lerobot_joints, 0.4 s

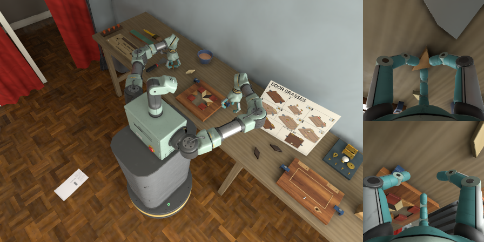R joints 101 25 -101 84 -111 106 6, 543 -135 886, -7 -2 -100, -96 -29 7, 61, tips 0 -39 141, 33 19 141, -33 20 141. L joints 81 52 -76 64 -136 114 33, 571 462 828, 0 0 -100, 51 86 0, 22, tips 0 21 133, 16 -9 133, -16 -8 133. Torso joints 263. Base. Camera -337 -496 1995, 42 38 -83, 71 -70 4
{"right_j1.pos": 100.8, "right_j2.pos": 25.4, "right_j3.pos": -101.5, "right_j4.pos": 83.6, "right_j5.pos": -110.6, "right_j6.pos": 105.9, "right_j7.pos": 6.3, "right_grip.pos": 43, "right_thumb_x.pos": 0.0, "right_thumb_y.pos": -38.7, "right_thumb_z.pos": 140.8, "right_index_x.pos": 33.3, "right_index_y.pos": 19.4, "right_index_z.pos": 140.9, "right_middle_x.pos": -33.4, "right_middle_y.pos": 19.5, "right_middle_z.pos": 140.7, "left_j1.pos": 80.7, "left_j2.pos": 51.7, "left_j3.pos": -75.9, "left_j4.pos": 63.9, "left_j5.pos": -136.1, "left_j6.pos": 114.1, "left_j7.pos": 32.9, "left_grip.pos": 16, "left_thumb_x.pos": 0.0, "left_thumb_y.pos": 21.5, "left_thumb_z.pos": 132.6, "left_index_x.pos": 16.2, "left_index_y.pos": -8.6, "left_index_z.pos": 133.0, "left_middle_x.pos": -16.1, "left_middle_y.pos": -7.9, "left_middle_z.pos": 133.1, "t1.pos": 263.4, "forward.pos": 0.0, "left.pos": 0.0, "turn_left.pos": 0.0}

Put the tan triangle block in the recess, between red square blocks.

{"right_j1.pos": 102.0, "right_j2.pos": 34.9, "right_j3.pos": -103.4, "right_j4.pos": 86.8, "right_j5.pos": -111.2, "right_j6.pos": 105.2, "right_j7.pos": 1.8, "right_grip.pos": 43, "right_thumb_x.pos": 0.0, "right_thumb_y.pos": -38.8, "right_thumb_z.pos": 140.8, "right_index_x.pos": 32.8, "right_index_y.pos": 19.2, "right_index_z.pos": 140.6, "right_middle_x.pos": -32.7, "right_middle_y.pos": 18.9, "right_middle_z.pos": 141.0, "left_j1.pos": 82.7, "left_j2.pos": 52.0, "left_j3.pos": -76.5, "left_j4.pos": 65.1, "left_j5.pos": -136.6, "left_j6.pos": 116.4, "left_j7.pos": 32.6, "left_grip.pos": 5, "left_thumb_x.pos": 0.0, "left_thumb_y.pos": 17.8, "left_thumb_z.pos": 130.2, "left_index_x.pos": 6.6, "left_index_y.pos": -4.2, "left_index_z.pos": 127.8, "left_middle_x.pos": -6.4, "left_middle_y.pos": -4.3, "left_middle_z.pos": 127.8, "t1.pos": 263.3, "forward.pos": 0.0, "left.pos": 0.0, "turn_left.pos": 0.0}
